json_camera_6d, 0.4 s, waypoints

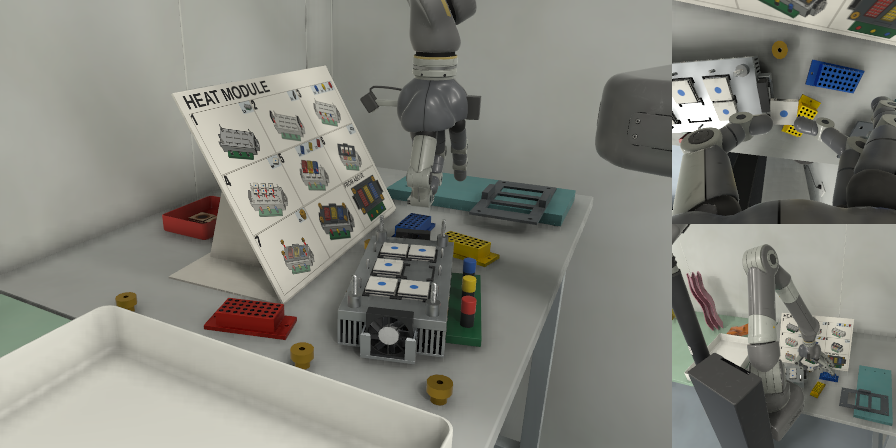R 137 -40 842, 1 93 38, 34 -36 87, 26, tips 0 -26 158, 30 115 164, 0 23 160, -30 115 164. Base. Camera 361, 0 -94 -35
{"arm": {"position": [0.137, -0.040, 0.842], "rotation": [-0.939, -0.121, 0.321, 0.343, -0.360, 0.868], "gripper": 0.026, "thumb": [0.000, -0.026, 0.158], "index": [0.030, 0.115, 0.164], "middle": [0.000, 0.023, 0.160], "ring": [-0.030, 0.115, 0.164]}, "base": [0.000, 0.000, 0.000]}

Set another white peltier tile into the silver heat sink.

{"arm": {"position": [0.118, 0.004, 0.729], "rotation": [-0.967, -0.085, 0.241, 0.255, -0.361, 0.897], "gripper": 0.011, "thumb": [0.000, -0.019, 0.155], "index": [0.030, 0.115, 0.164], "middle": [0.000, 0.010, 0.155], "ring": [-0.030, 0.115, 0.164]}, "base": [0.000, 0.000, 0.000]}
